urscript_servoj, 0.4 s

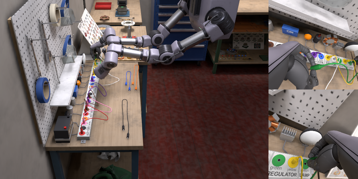R joints 40 -6 57 -28 -65 40, 702 -267 71, 6 0 -100, 85 -53 5, 3, tips 15 37 124, 21 55 126, 5 55 126, -12 43 56, -28 40 51. L joints 49 -12 52 26 -79 39, 674 3 118, -29 -77 -56, -86 -4 51, 1, tips 15 -35 108, 22 -56 109, 5 -45 63, -12 -43 55, -28 -39 51. Torso joints 523. Base. Camera 777 1525 1000, -16 -81 -56, -98 19 0
servoj([0.7043, -0.1059, 0.9996, -0.4809, -1.1284, 0.6925]) # right
rq_move(246) # right
set_thumb([0.015, 0.037, 0.124]) # right
set_index([0.021, 0.055, 0.126]) # right
set_middle([0.005, 0.055, 0.126]) # right
set_ring([-0.012, 0.043, 0.056]) # right
set_little([-0.028, 0.040, 0.051]) # right
servoj([0.8636, -0.2077, 0.9099, 0.4560, -1.3769, 0.6866]) # left
rq_move(253) # left
set_thumb([0.015, -0.035, 0.108]) # left
set_index([0.022, -0.056, 0.109]) # left
set_middle([0.005, -0.045, 0.063]) # left
set_ring([-0.012, -0.043, 0.055]) # left
set_little([-0.028, -0.039, 0.051]) # left
set_torso([0.523])
set_base([0.000, 0.000, 0.0000])

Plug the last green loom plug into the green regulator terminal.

servoj([0.7076, -0.1099, 0.9732, -0.4982, -1.1099, 0.7052]) # right
rq_move(255) # right
set_thumb([0.018, 0.062, 0.113]) # right
set_index([0.020, 0.041, 0.120]) # right
set_middle([0.005, 0.043, 0.119]) # right
set_ring([-0.012, 0.042, 0.057]) # right
set_little([-0.028, 0.041, 0.051]) # right
rq_move(254) # left
set_thumb([0.017, -0.040, 0.105]) # left
set_index([0.022, -0.050, 0.107]) # left
set_middle([0.005, -0.044, 0.064]) # left
set_ring([-0.012, -0.042, 0.056]) # left
set_little([-0.027, -0.040, 0.051]) # left
set_base([0.000, 0.000, 0.0002])
